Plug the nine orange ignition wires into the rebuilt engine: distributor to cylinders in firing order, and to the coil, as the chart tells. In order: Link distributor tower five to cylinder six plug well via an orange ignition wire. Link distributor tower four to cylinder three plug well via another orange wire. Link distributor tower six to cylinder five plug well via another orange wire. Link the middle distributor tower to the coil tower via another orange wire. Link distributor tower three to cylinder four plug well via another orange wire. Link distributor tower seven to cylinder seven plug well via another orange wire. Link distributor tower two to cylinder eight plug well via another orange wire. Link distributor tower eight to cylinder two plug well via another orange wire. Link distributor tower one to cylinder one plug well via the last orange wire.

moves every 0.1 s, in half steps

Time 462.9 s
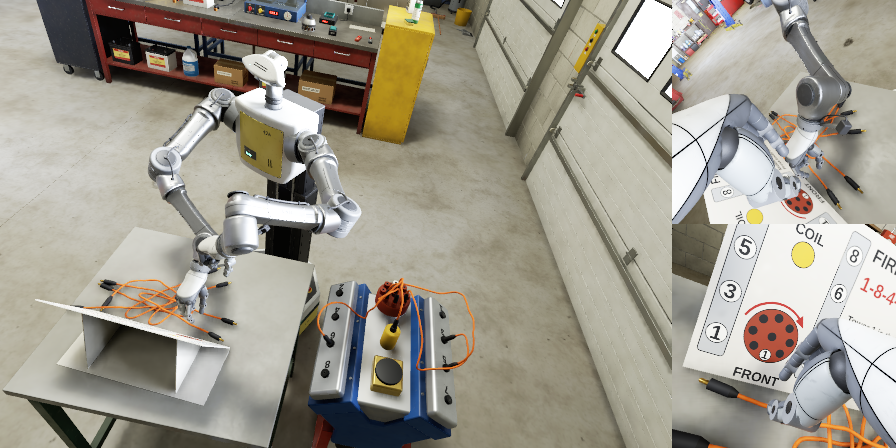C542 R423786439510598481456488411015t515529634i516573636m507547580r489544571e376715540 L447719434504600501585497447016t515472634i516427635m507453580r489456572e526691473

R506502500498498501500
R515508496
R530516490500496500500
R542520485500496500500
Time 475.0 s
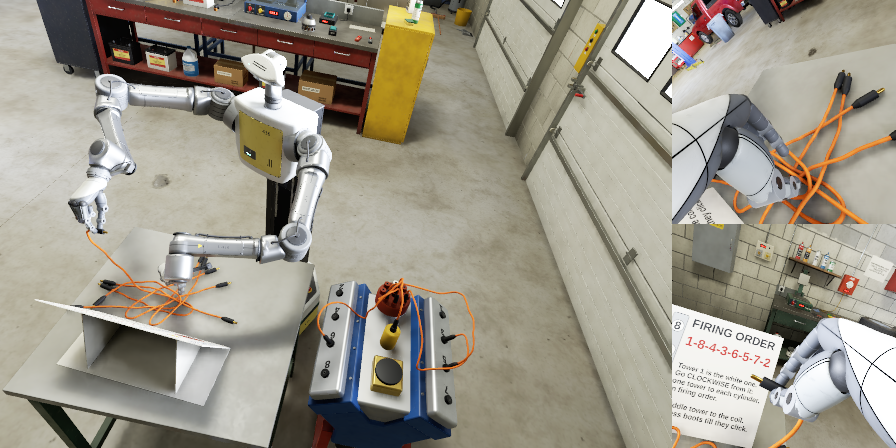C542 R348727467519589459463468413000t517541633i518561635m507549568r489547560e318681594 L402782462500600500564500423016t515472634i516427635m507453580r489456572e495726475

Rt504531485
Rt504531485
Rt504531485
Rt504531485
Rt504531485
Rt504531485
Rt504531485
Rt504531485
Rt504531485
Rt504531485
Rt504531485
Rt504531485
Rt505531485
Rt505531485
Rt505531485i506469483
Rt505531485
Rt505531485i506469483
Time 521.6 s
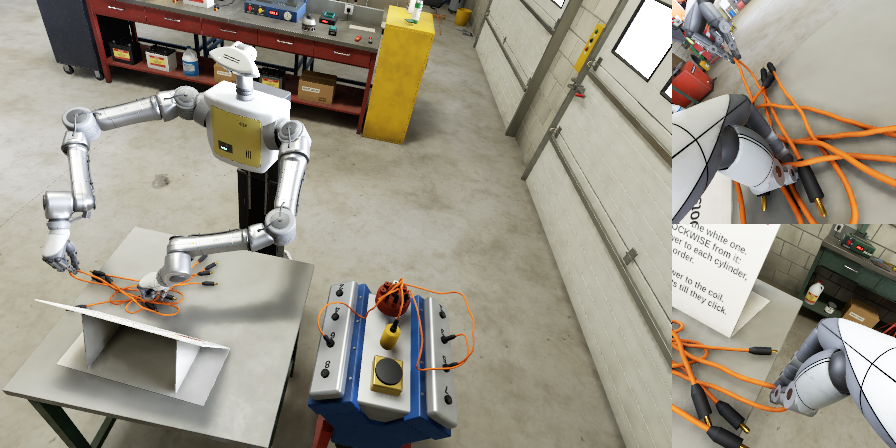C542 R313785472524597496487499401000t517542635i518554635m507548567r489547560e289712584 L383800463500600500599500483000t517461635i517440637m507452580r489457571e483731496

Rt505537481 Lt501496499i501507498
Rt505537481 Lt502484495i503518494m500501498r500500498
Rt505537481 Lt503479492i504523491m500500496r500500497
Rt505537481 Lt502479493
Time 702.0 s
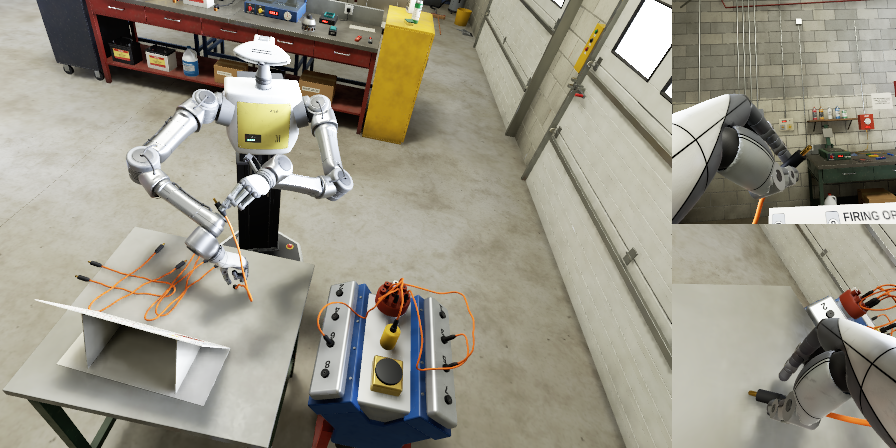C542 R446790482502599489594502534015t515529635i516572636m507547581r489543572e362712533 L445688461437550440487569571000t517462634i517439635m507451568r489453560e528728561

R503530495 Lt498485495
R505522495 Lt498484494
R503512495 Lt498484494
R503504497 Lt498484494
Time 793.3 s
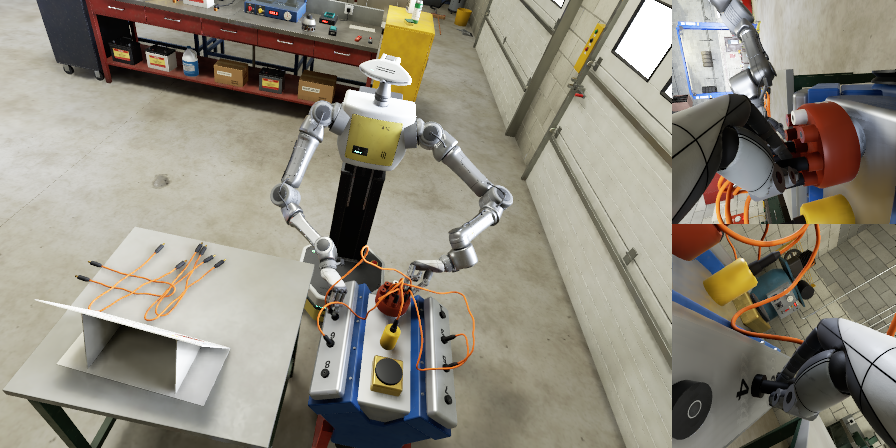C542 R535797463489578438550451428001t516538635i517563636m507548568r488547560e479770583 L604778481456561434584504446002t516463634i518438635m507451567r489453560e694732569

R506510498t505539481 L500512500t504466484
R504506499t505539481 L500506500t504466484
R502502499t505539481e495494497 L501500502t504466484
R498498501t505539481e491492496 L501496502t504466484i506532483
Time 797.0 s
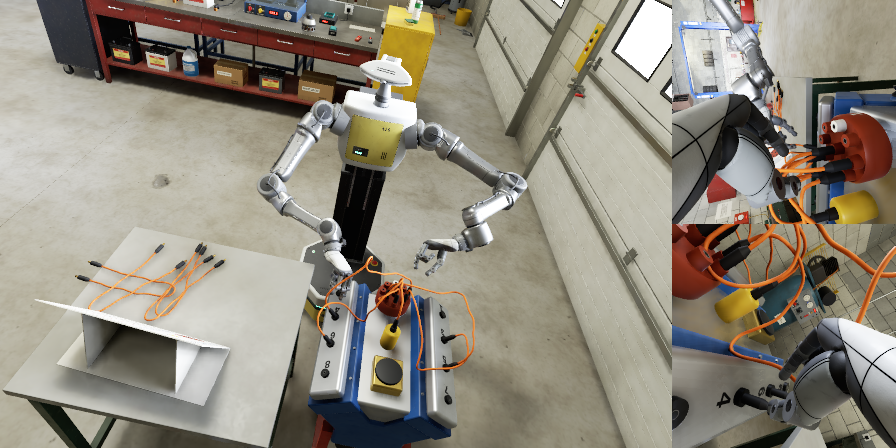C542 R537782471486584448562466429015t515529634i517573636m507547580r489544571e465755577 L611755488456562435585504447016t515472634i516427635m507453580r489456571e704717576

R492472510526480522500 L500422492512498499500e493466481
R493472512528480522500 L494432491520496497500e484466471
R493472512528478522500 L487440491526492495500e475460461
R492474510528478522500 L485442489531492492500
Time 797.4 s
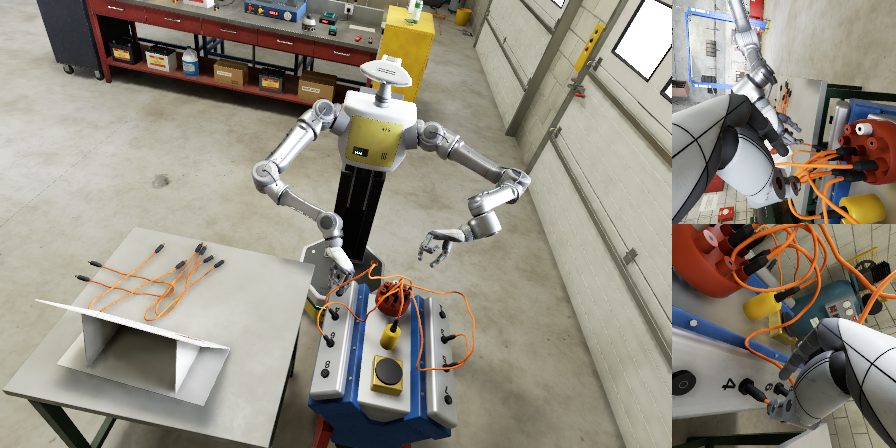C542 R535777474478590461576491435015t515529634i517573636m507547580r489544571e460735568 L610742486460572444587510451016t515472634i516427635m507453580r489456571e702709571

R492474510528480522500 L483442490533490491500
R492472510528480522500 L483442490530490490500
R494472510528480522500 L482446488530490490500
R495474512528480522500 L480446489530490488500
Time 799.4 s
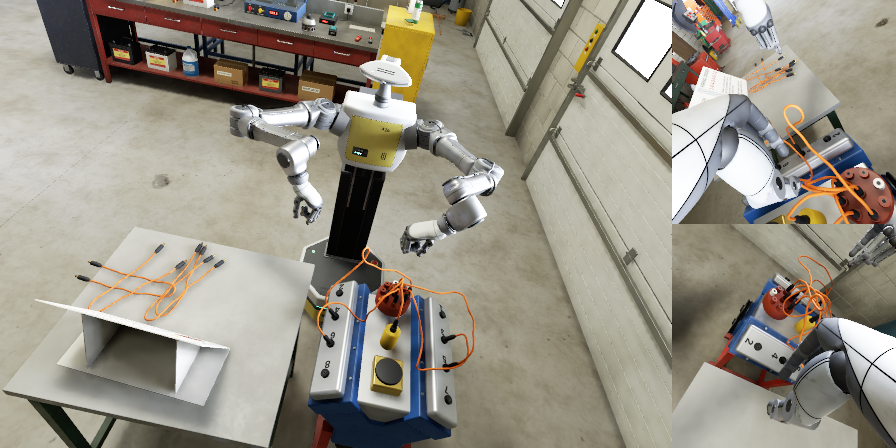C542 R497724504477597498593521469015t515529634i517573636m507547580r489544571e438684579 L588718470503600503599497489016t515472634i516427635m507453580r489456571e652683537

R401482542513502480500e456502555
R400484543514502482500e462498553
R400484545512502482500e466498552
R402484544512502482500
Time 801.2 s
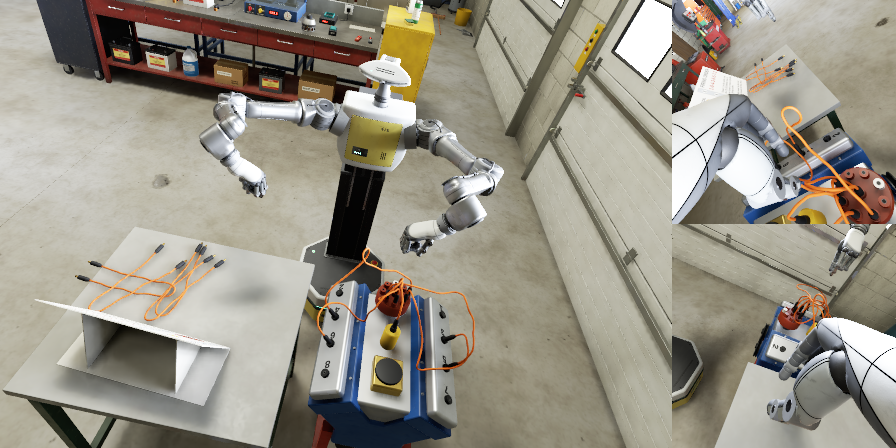C542 R456719521505598517595501470015t515529634i517573636m507547580r489544571e423684602 L588718470503600503599497489016t515472634i516427635m507453580r489456571e652683537

hold
hold
hold
B501496500
B503488500
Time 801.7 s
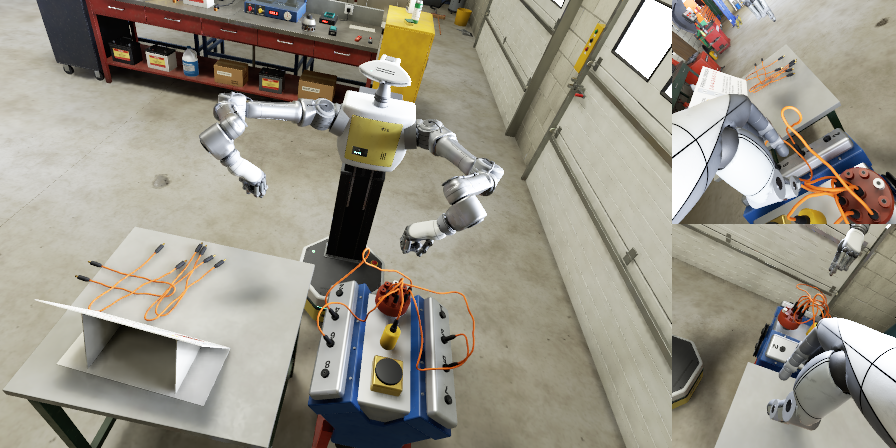C542 R456718521505598517595501470015t515529634i517573636m507547580r489544571e422684602 L588718470503600503599497489016t515472634i516427635m507453580r489456571e652683537

B505478500
B508469500
B510460500
B512452500
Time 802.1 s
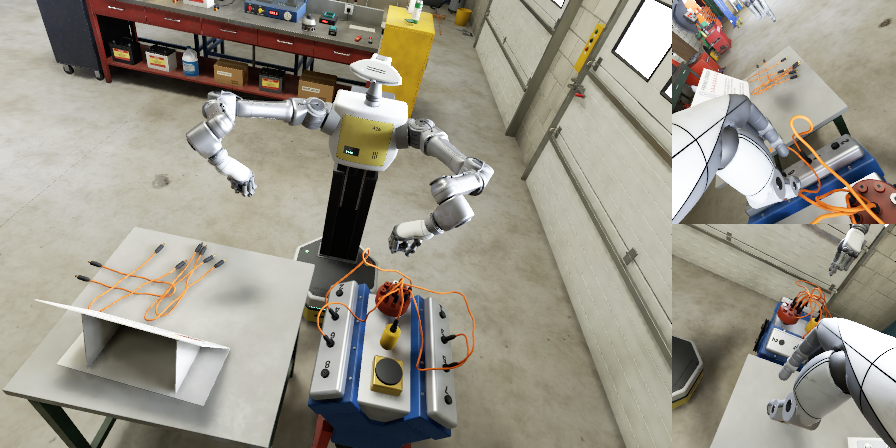C542 R444718520505598517595501470015t515529634i517573636m507547580r489544571e410684601 L576718468503600503599498489016t515472634i516427635m507453580r489456571e639683536

B513446500
B514440499
B515436499
B517433499
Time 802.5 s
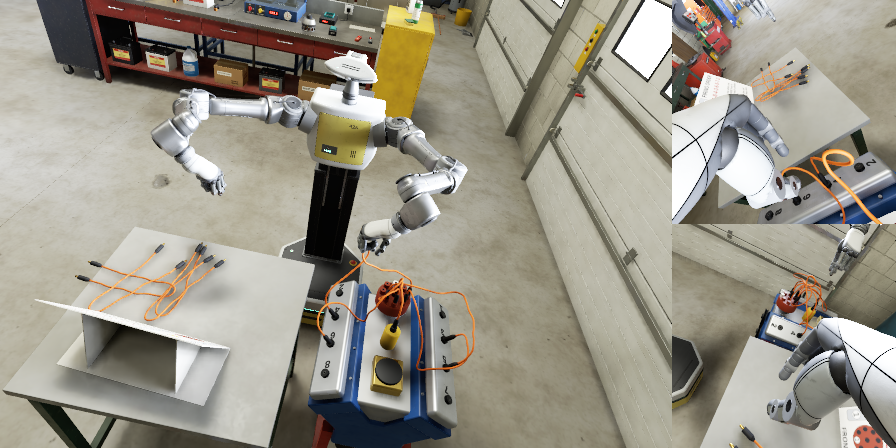C542 R419718517505598517595501470015t515529634i517573636m507547580r489544571e385684598 L551718466503600503599497489016t515472634i516427635m507453580r489456571e615683533

B517431499
B517431499
B516433500
B516436500
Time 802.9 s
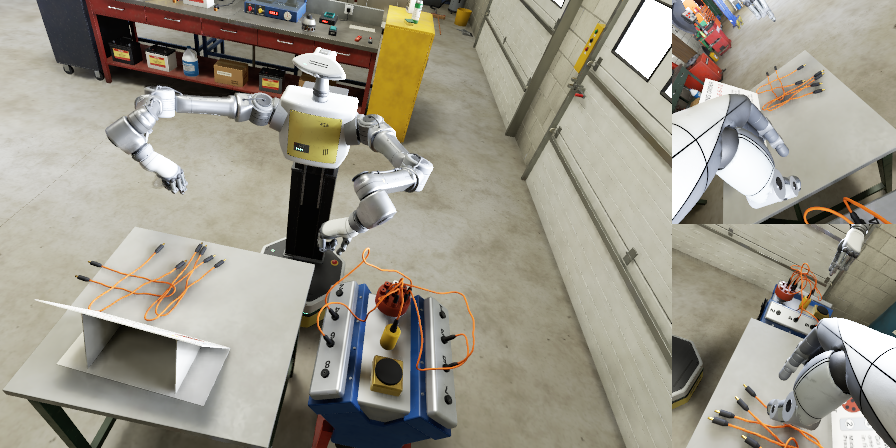C542 R389719514505598517595500470015t515529634i517573636m507547580r489544571e356684595 L520718462503600503599497489016t515472634i516427635m507453580r489456571e585683529

B515440499
B513445499
B511452500
B510460500
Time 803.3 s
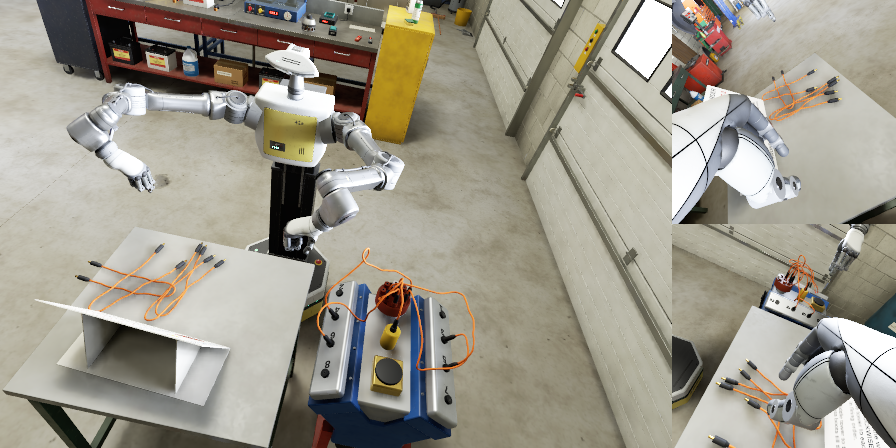C542 R365719511505598517595500470015t515529634i517573636m507547580r489544571e332684593 L497718459503600503599497489016t515472634i516427635m507453580r489456571e562683527

B508469499
B506477499
B503487500
hold
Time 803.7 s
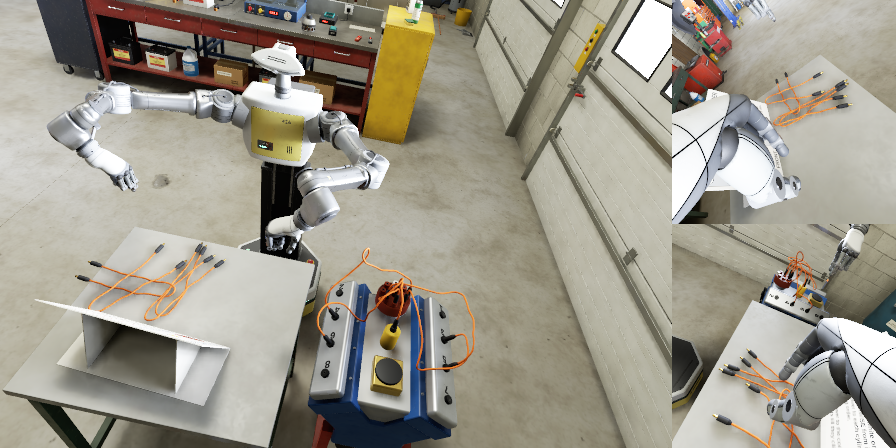C542 R354719510505598517595500469015t515529634i517573636m507547580r489544571e321684591 L486718458503600503599497489016t515472634i516427635m507453580r489456571e551683525

hold
hold
hold
hold
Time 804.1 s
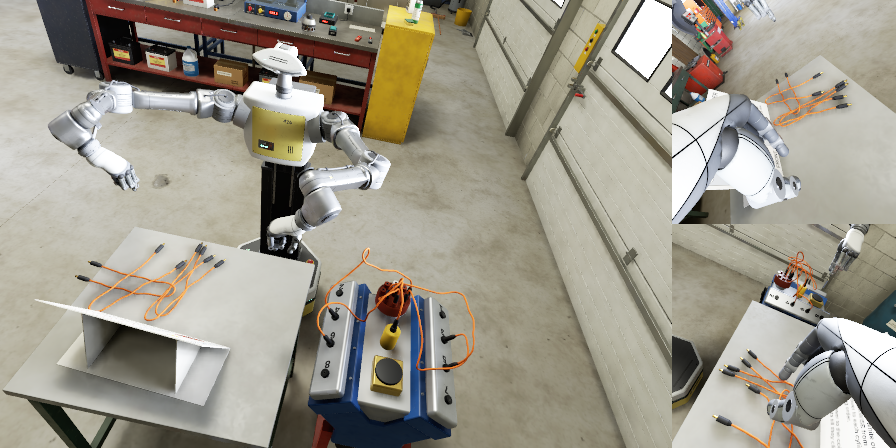C542 R355718510505598517595501469015t515529634i517573636m507547580r489544571e321684592 L487718458503600503599497489016t515472634i516427635m507453580r489456571e551683525

hold
hold
hold
hold
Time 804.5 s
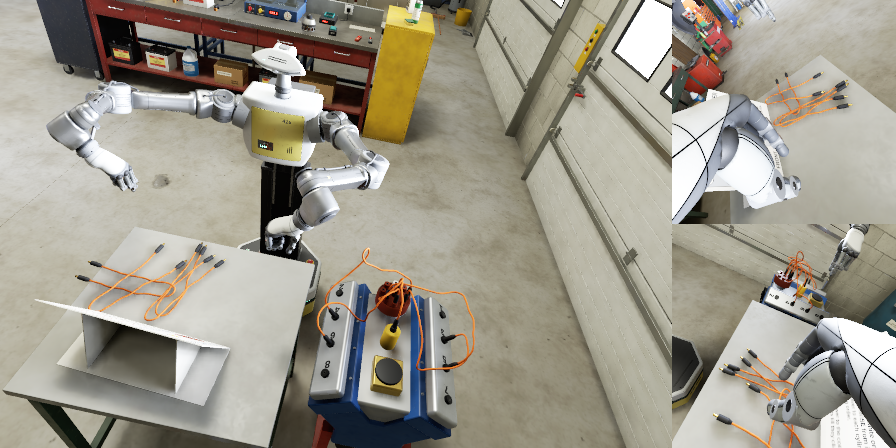C542 R355719510505598517595500469015t515529634i517573636m507547580r489544571e321684592 L486718458503600503599497488016t515472634i516427635m507453580r489456571e551683525

R504512501
R506530498
R507556496
R511576493
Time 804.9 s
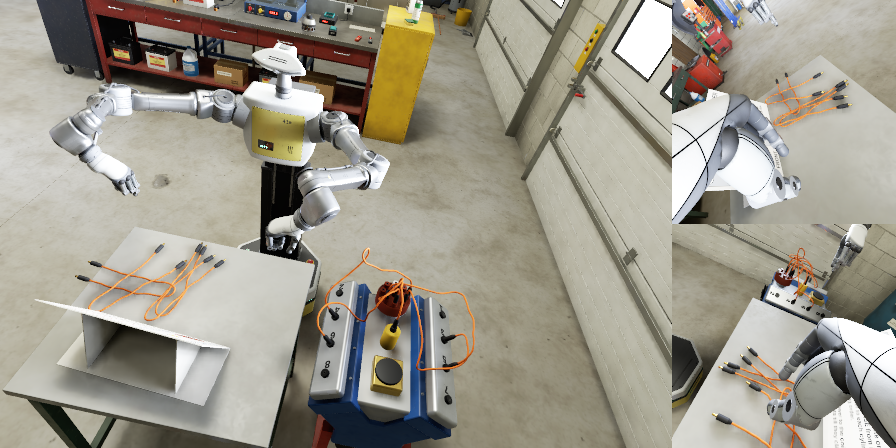C542 R356725509505598517595501469015t515529634i517573636m507547580r489544571e321687591 L486718458503600503599497489016t515472634i516427635m507453580r489456571e551683525

R512592491
R514596490e504538484
R514598490
R514598490
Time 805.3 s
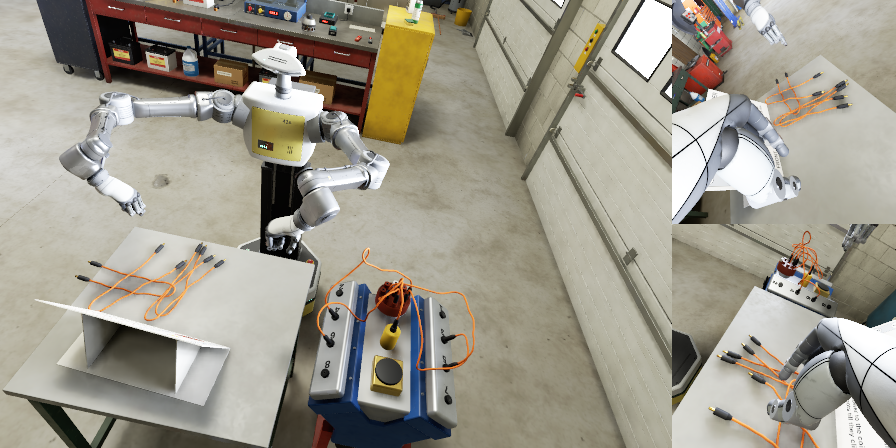C542 R358745507505598518595501469015t515529634i517573636m507547580r489544571e321695589 L486718458503600503599497489016t515472634i516427635m507453580r489456571e551683525

R512600491
R512598491
R512598491
R514596490e517550477
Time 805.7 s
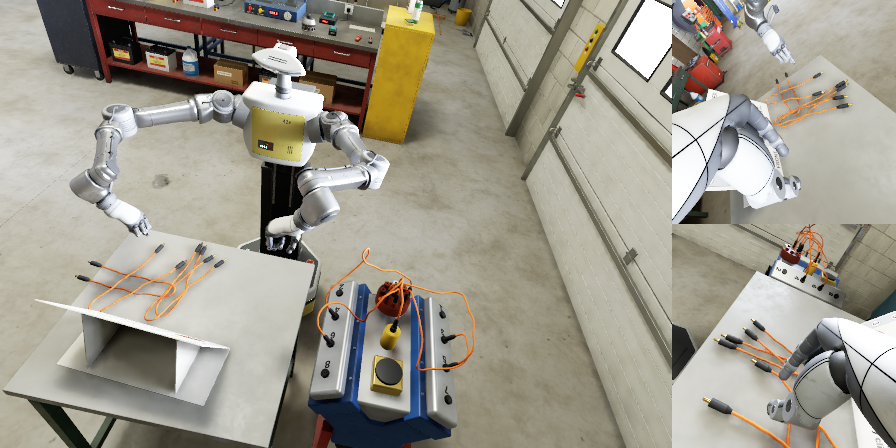C542 R360766504505598518595501469015t515529634i517573636m507547580r489544571e323706586 L486718458503600503599497489016t515472634i516427635m507453580r489456571e551683525

R514592490e519548477
R513586493499500502500e520544474
R509566496
R507542496
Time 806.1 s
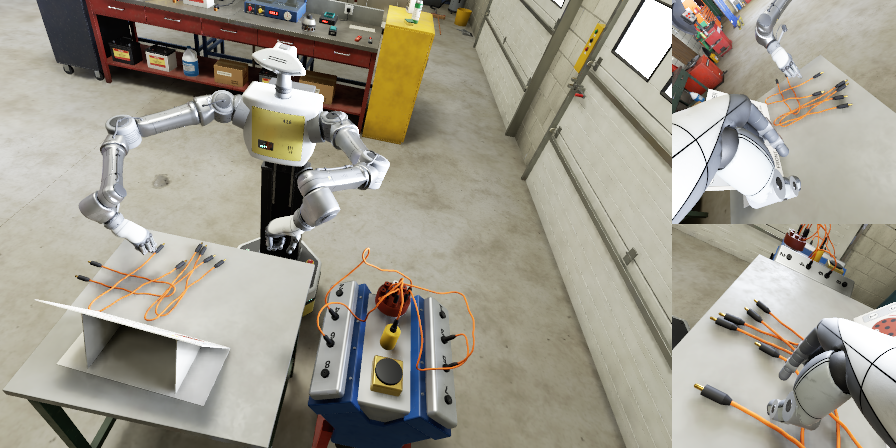C542 R362784502505598518595501470015t515529634i517573636m507547580r489544571e326714582 L486718458503600503599497489016t515472634i516427635m507453580r489456571e551683525

R504518501
R505504503498500501500
hold
hold
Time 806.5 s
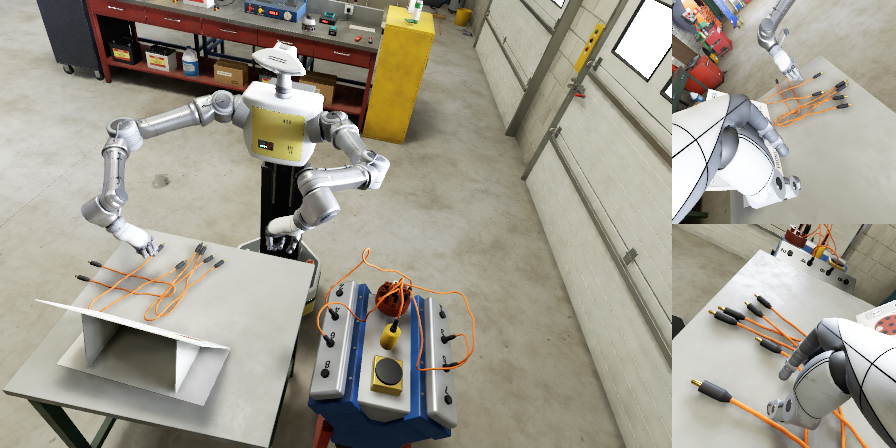C542 R362787502504598517595501469015t515529634i517573636m507547580r489544571e327716582 L486718458503600503599497489016t515472634i516427635m507453580r489456571e551683525

hold
hold
R501496502
hold
R501496502
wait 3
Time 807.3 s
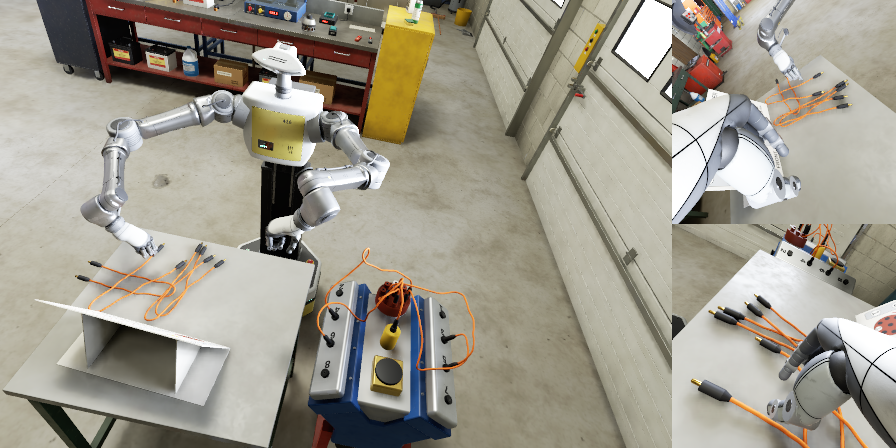C542 R362787502504598517595501469015t515529634i517573636m507547580r489544571e327715582 L486718458503600503599497489016t515472634i516427635m507453580r489456571e551683525

R503502512
R504506522
R506514538500498500500
R507520552
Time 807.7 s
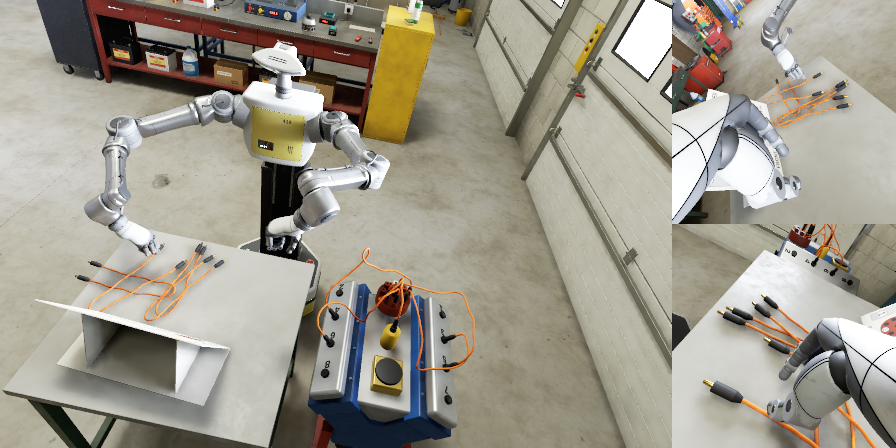C542 R363789507504598517595501470015t515529634i517573636m507547580r489544571e325716585 L486718458503600503599497489016t515472634i516427635m507453580r489456571e551683525

R507526560
R507528558
R506530548500498500500e490506525
R507530535e495506514
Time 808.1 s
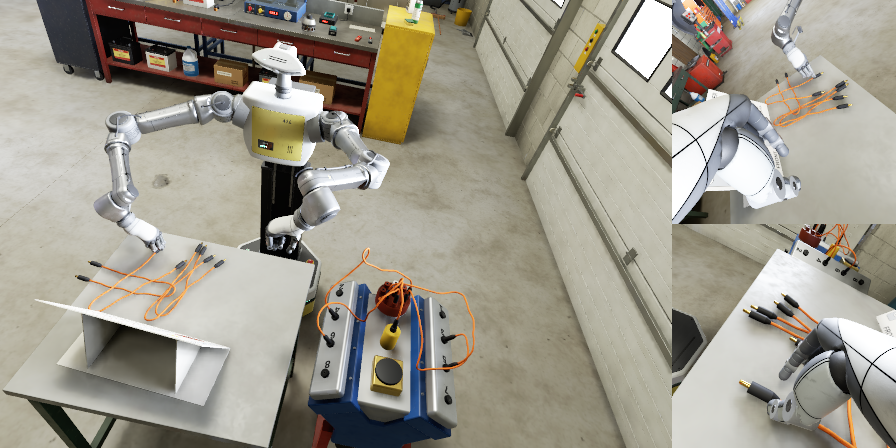C542 R363795517504599517596501471015t515529634i517573636m507547580r489544571e321716594 L486718458503600503599497489016t515472634i516427635m507453580r489456571e551683525

R507528521
R505524511
R502516506
R501508504
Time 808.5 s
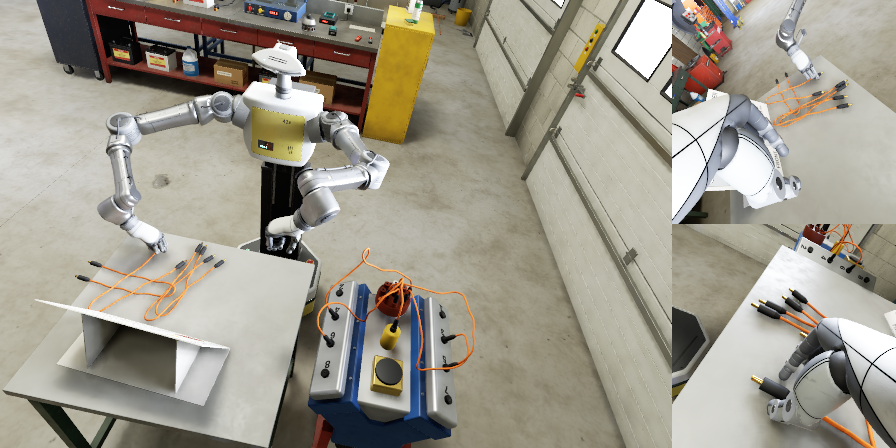C542 R364800520504598517596501471015t515529634i517573636m507547580r489544571e321718595 L486718458503600503599497489016t515472634i516427635m507453580r489456571e551683525

R503502503
hold
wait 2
Rt501504500i500496500
Rt501505500i500494500
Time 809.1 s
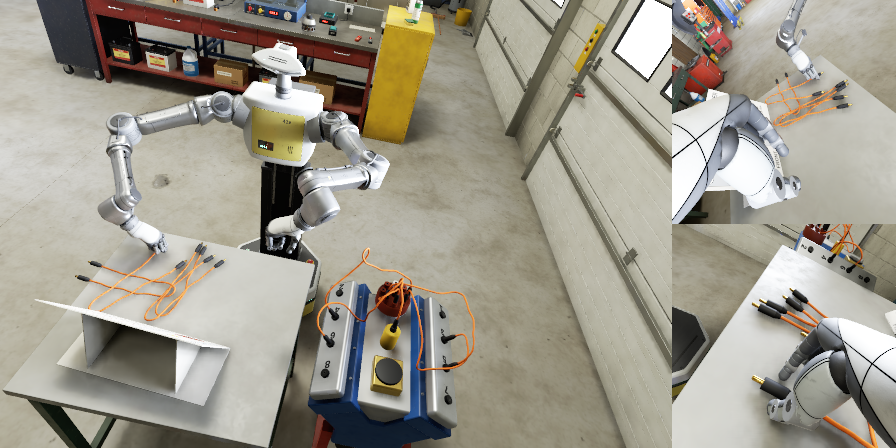C542 R364801520504598517596501471014t515529634i517573636m507547580r489544571e321718595 L486718458503600503599497489016t515472634i516427635m507453580r489456571e551683525

Rt501505500
Rt501505500i500493500
Rt501505500i501494500
Ri501493500
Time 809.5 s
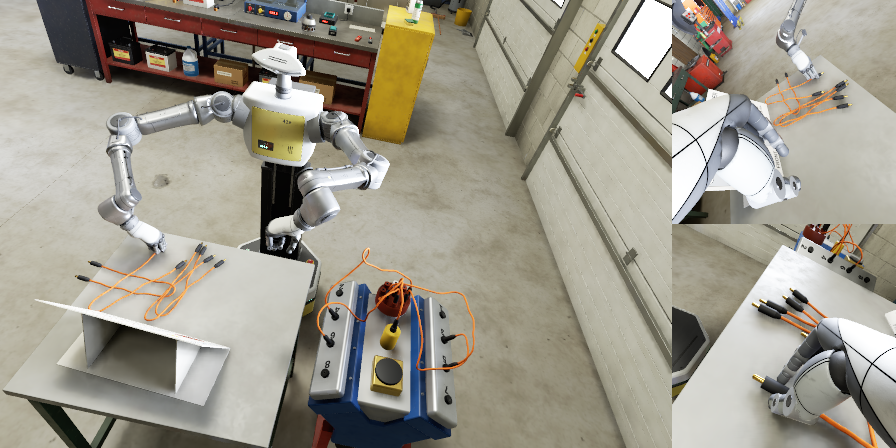C542 R364801520504598517596501471005t516535635i517565636m507547580r489544571e321718595 L486718458503600503599497489016t515472634i516427635m507453580r489456571e551683525

Rt500501500i500496499
Rt501514495i502484494m500500498r500500499
Rt503527489i505472487m500500496r500500497
Rt504536482i507466481
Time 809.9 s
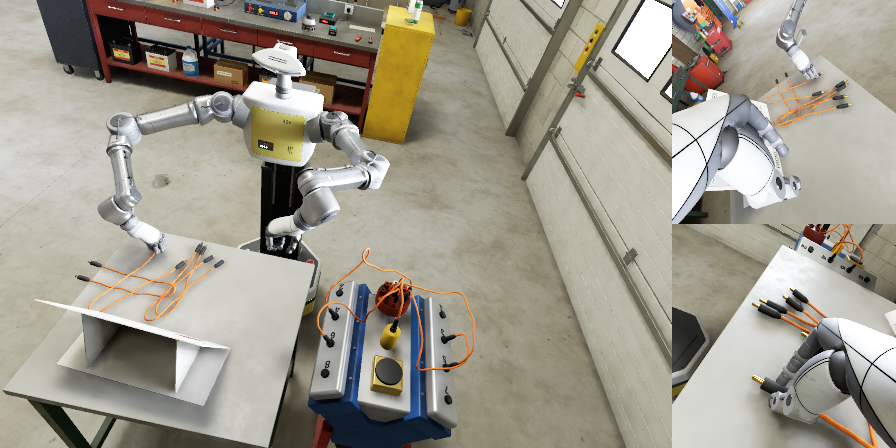C542 R364801520504598517596501471001t516537634i517562635m507547578r489544570e321718595 L486718458503600503599497489016t515472634i516427635m507453580r489456571e551683525

Rt504535483i507467482m500500497r500500497
Rt504534484m500500497r500500497
Rt504533484m500500497r500500497
Rt504533484m500500497r500500497
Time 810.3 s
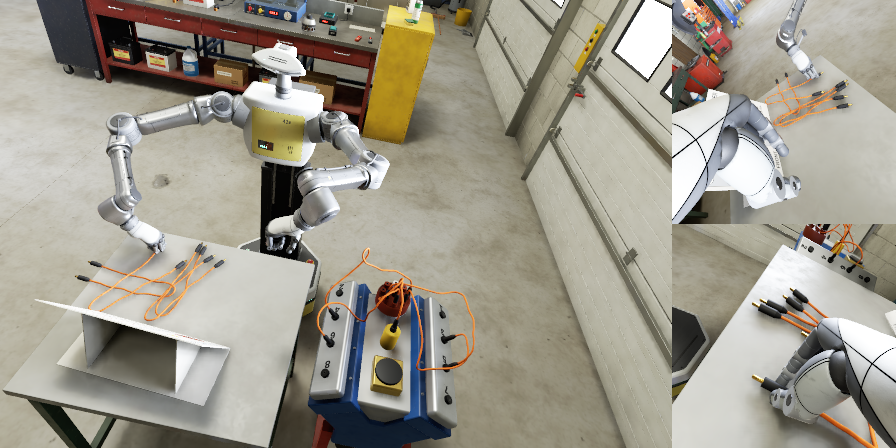C542 R364801520504598517596501471000t517540633i517560635m507547575r489544566e321718595 L486718458503600503599497489016t515472634i516427635m507453580r489456571e551683525

Rt504533484m500500497r500501497
Rt504533484m500500497r500501497
Rt504533484m500500497r500501497
Rt504533484m500500497
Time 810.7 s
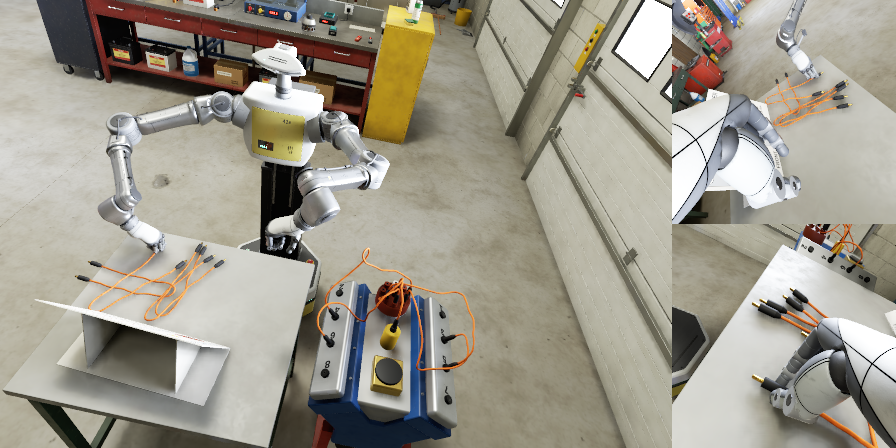C542 R364801520504598517596501471000t517540633i517560635m507547571r489545562e321718595 L486718458503600503599497489016t515472634i516427635m507453580r489456571e551683525

R501494502t504533484m500501497r500501498
R501488502t504533484
R502478501t504533484r500502499
R502464501t504533484
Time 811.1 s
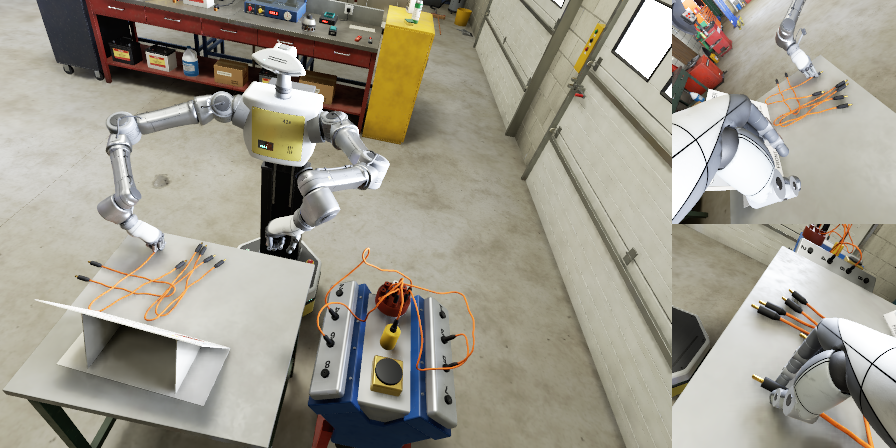C542 R364799520504598517596501471000t517540633i517560635m507548568r489546560e320717595 L486718458503600503599497489016t515472634i516427635m507453580r489456571e551683525

R502458501t504533484
R502464501t504533484
R502478501t504533484
Rt504533484
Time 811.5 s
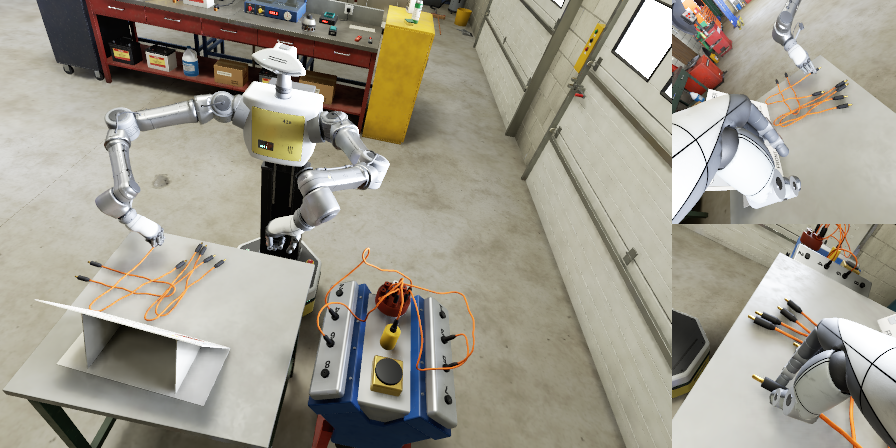C542 R364792520504598517596501471000t517540633i517560635m507549568r489547560e319714596 L486718458503600503599497489016t515472634i516427635m507453580r489456571e551683525

Rt504533484
Rt504533484
Rt504533484
R502492501498502501500t504533484
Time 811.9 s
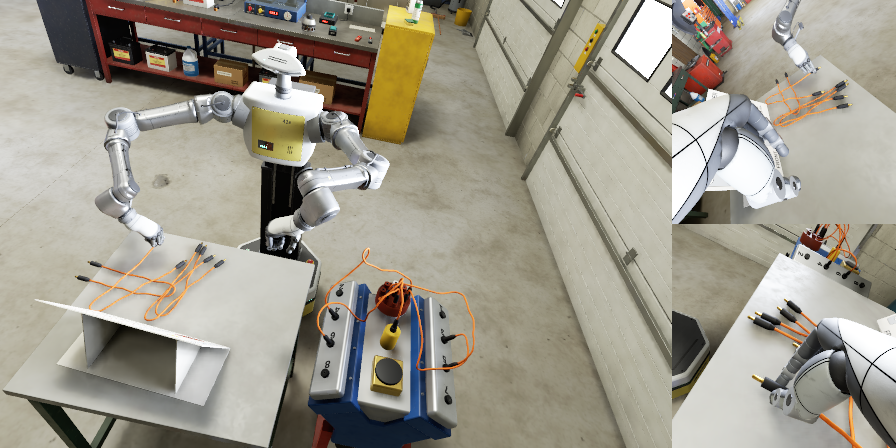C542 R364792520504598517596501471000t517540633i517560635m507549568r489547560e319714596 L486718458503600503599497489016t515472634i516427635m507453580r489456571e551683525

R504486501498504499500t504533484
R504472501496506499500t504533484
R506458498492510500500t504533484
R509442496487516499500t504533484e489466521
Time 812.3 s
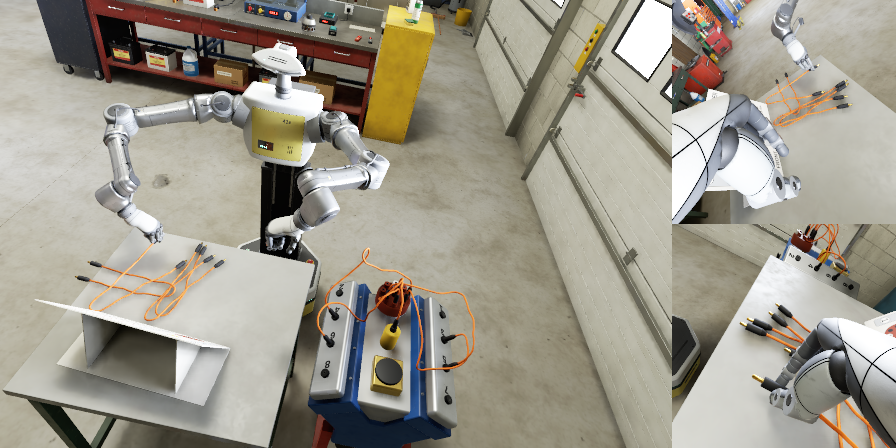C542 R365786519505599512594499465000t517540633i517560635m507549568r489547560e318711599 L486718458503600503599497489016t515472634i516427635m507453580r489456571e551683525

R511428495485520498500t504533484e487452528
R513418495483524496500t504533484e486450535
R513416495482524494500t504533484
R514414492482524494500t503533484
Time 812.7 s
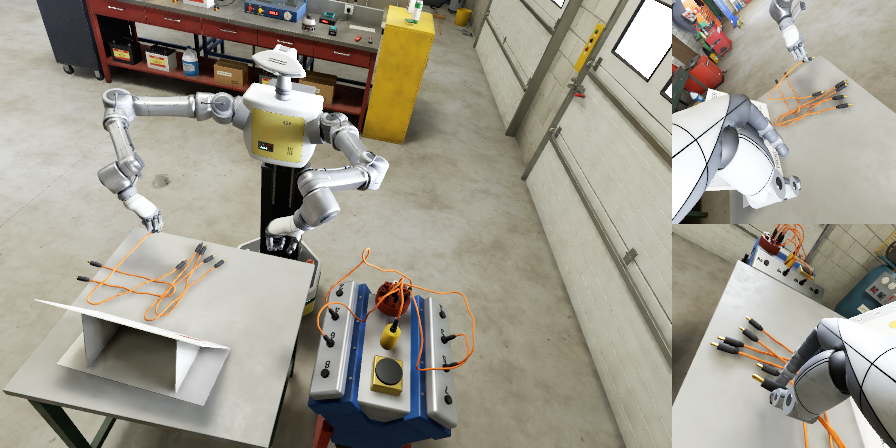C542 R367769517509600499587492451000t517540633i517560635m507549568r489547560e315701607 L487718458503600503599497489016t515472634i516427635m507453580r489456571e551684525

R516412490480524495500t503533484
R518414489480522493500t503533484
R517416487479522491500t503533484
R519416487479520489500t503533484
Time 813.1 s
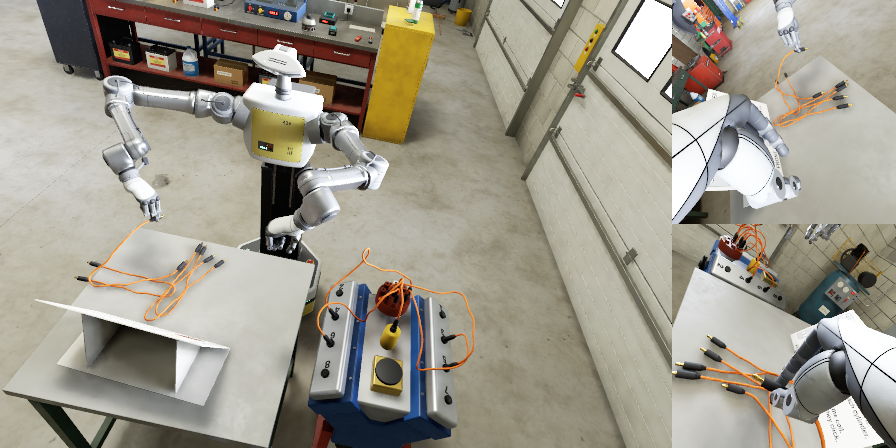C542 R370752513513598483577480439000t517540633i517560635m507549568r489547560e313692615 L486718458503600503599497489016t515472634i516427635m507453580r489456571e550684525

R521416484480520489500t503533484
R523418484480520487500t503533484e500470516
R523418484479518485500t503533484
R523418484481516482500t503533484
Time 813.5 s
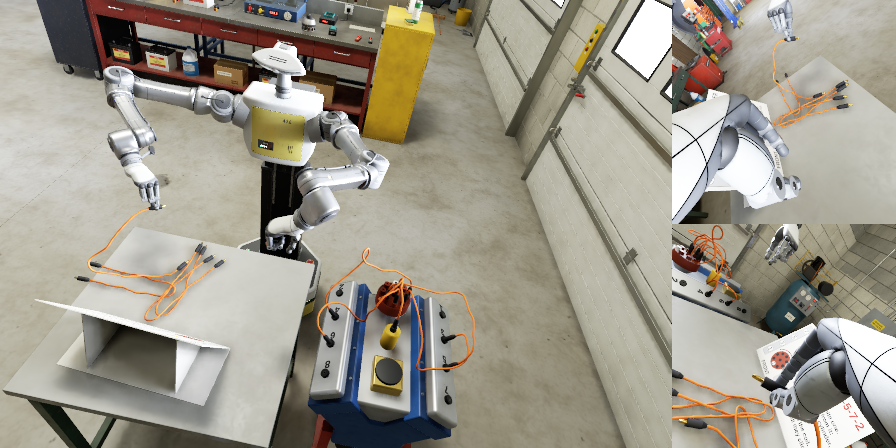C542 R374736509518594470567466434000t517540633i517560635m507549568r489547560e313685620 L486718458503600503599497489016t515472634i516427635m507453580r489456571e551683525

R521420484482516480500t503533484
R520420482484514477500t503533484
R520418482486512477500t503533484
R520420482487512474500t503533484
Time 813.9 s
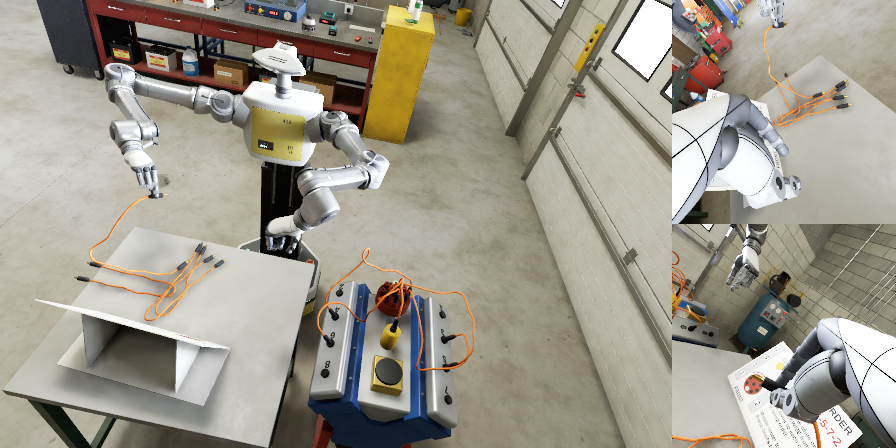C542 R379717505529585457551448432000t517540633i517560635m507549568r489547560e313682623 L486718458503600503599497489016t515472634i516427635m507453580r489456571e551683525

R520418482489512472500t503533484
R520420480491510471500t503533484
R518420481492508471500t503533484
R518420481494508470500t503533484
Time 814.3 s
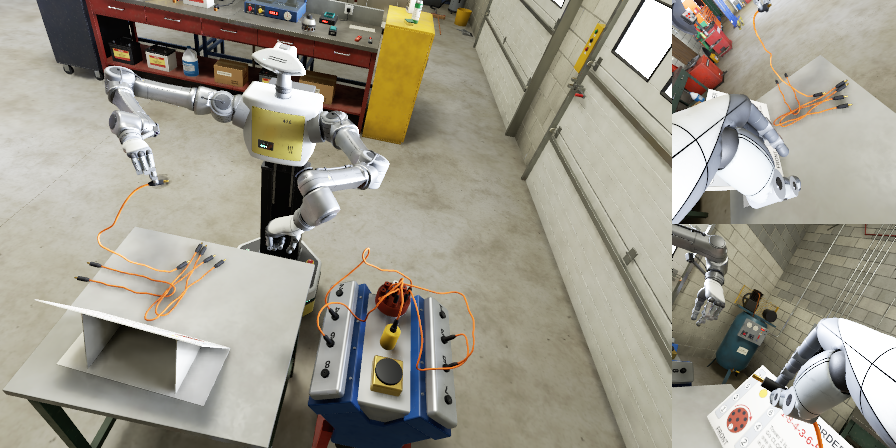C542 R383700500543576451534436432000t517540633i517560635m507549568r489547560e313684621 L486718458503600503599497489016t515472634i516427635m507453580r489456571e551683525

R520418480494508470500t503533484
R519418478496506470500t503533484
R520420480498506469500t503533484
R520418480500506469500t503533484
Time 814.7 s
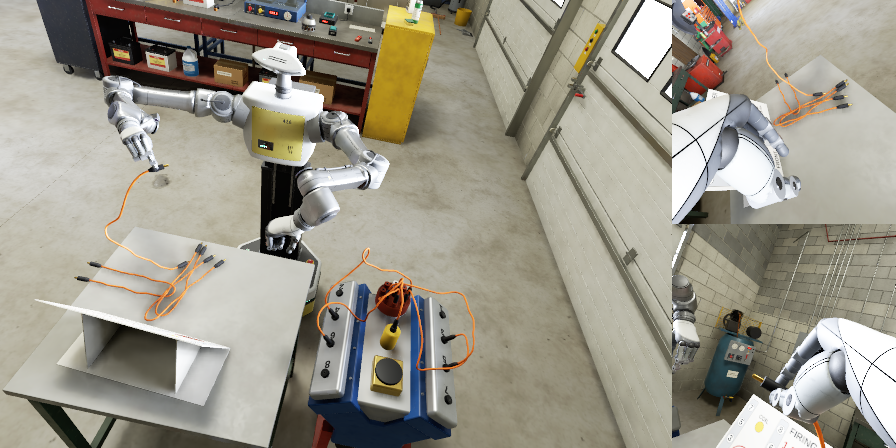C542 R387683496556565448516430431000t517540633i517560635m507549568r489547560e313690615 L486718458503600503599497489016t515472634i516427635m507453580r489456571e551683525

R520420480501506471500t503533484
R520420480501506473500t503533484
R518422483502506475500t503533484
R515424488501506479500t503533484e513506453
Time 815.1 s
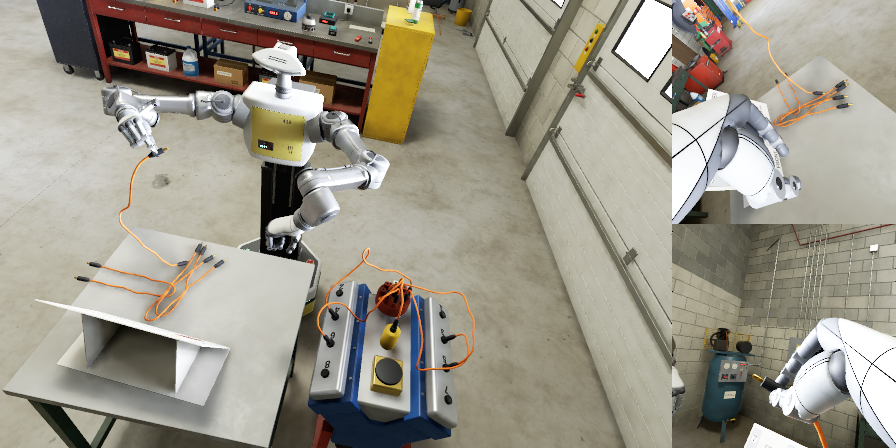C542 R391667491565554447500430429000t517540633i517560635m507549568r489547560e315695605 L486718458503600503599497489016t515472634i516427635m507453580r489456571e551683525

R513426493502504483500t503533484e512494460
R510430497501502489500t503533484e512484466
R506434500t503533484e510476475
R504438501t503533484e510468481
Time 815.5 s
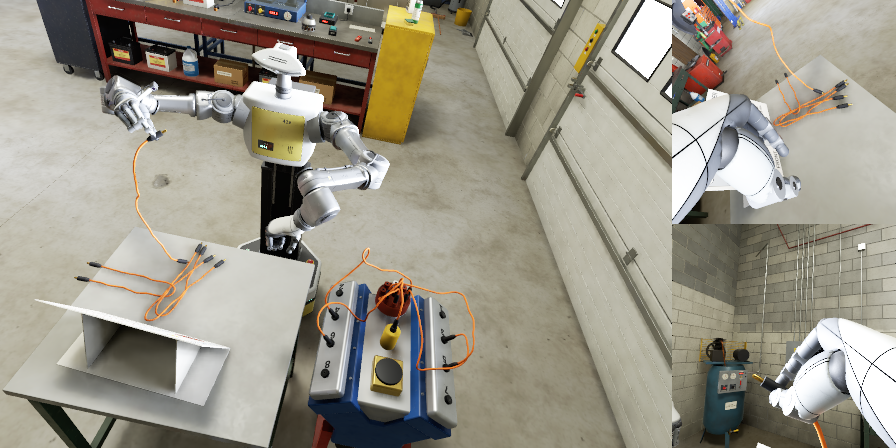C542 R392653490568550447495431428000t517540633i517560635m507549568r489547560e317691600 L486718458503600503599497489016t515472634i516427635m507453580r489456571e551683525

R502438501498502501500t503533484
R503436503t503533484
R503438503t503533484
R503438503t503533484
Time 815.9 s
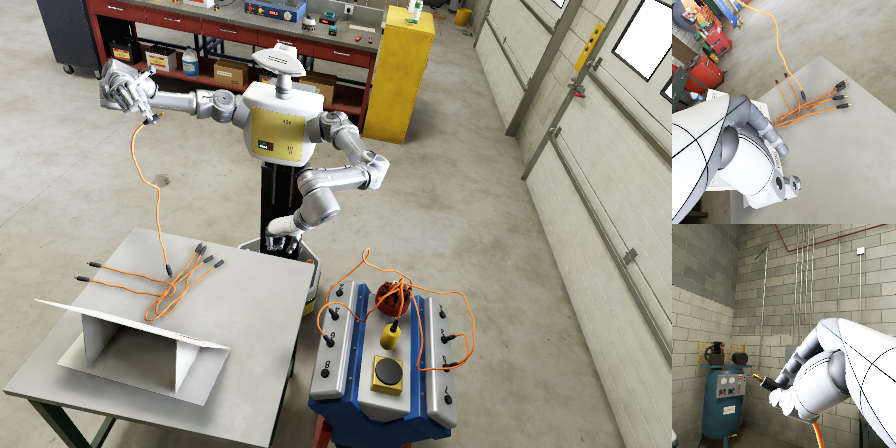C542 R392640490568550446494431428000t517540633i517560635m507549568r489547560e319684597 L486718458503600503599497489016t515472634i516427635m507453580r489456571e551683525

R503440503t503533484
R503446503t503533484
R501454504t503533484
R501464504t503533484
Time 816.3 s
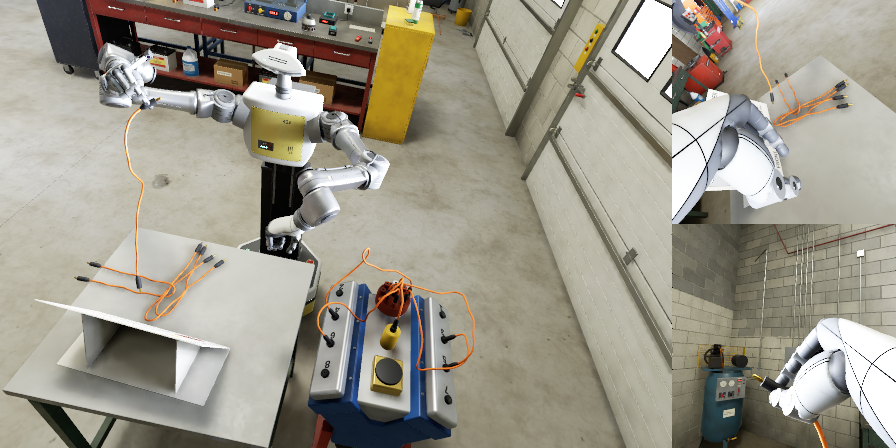C542 R392630490568550446494431428000t517540633i517560635m507549568r489547560e321679594 L486718458503600503599497489016t515472634i516427635m507453580r489456571e551683525

R503476503t503533484
R503486503t503533484
Rt503533484
R503496503t503533484
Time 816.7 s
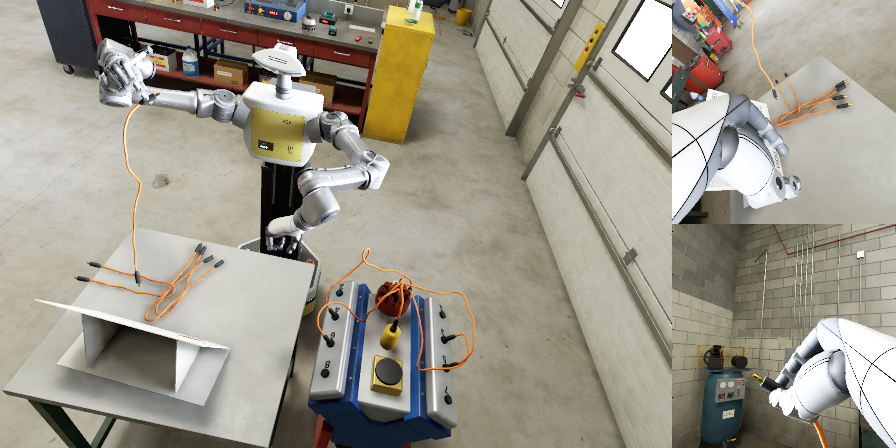C542 R392628490568550446494431428000t517540633i517560635m507549568r489547560e322678593 L486718458503600503599497489016t515472634i516427635m507453580r489456571e551683525

Rt503533484
Rt503533484
Rt503533484
Rt503533484
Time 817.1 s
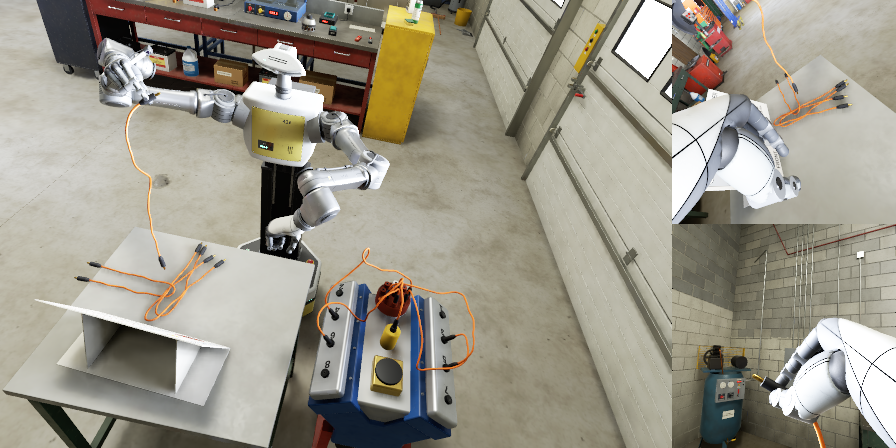C542 R392628490568550446494431428000t517540633i517560635m507549568r489547560e322678593 L486718458503600503599497489016t515472634i516427635m507453580r489456571e551683525

R503500505t503533484
Rt503533484
Rt503533484
Rt503533484
